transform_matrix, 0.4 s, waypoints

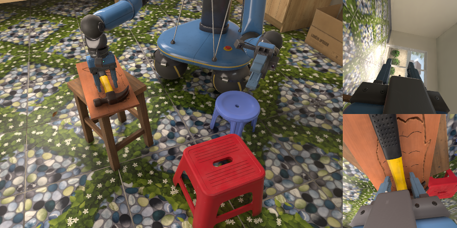R 771 -163 403, 12 13 -98, -74 67 0, 52. L 738 346 574, 100 -6 0, 0 0 100, 45. Camera 1369 370 1004, -65 -29 -70, -41 91 0
right matrix: -0.663 -0.740 0.119 0.771 -0.728 0.673 0.132 -0.163 -0.178 0.001 -0.984 0.403; gripper: 0.052
left matrix: 0.060 0.003 0.998 0.738 0.998 -0.001 -0.060 0.346 0.001 1.000 -0.003 0.574; gripper: 0.045

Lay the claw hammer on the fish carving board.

right matrix: -0.663 -0.740 0.114 0.770 -0.727 0.673 0.138 -0.163 -0.179 0.008 -0.984 0.438
